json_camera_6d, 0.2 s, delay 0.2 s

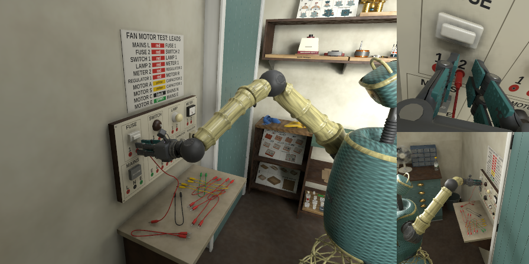R -220 62 938, -87 -1 50, 48 -30 83, 24. Base. Camera 1500, 2 -94 -34
{"arm": {"position": [-0.220, 0.062, 0.938], "rotation": [-0.137, -0.955, -0.264, 0.477, -0.297, 0.827], "gripper": 0.024}, "base": [0.000, 0.000, 0.000]}

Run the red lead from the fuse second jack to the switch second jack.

{"arm": {"position": [-0.147, 0.073, 0.900], "rotation": [-0.137, -0.955, -0.265, 0.477, -0.298, 0.827], "gripper": 0.024}, "base": [0.000, 0.000, -0.001]}
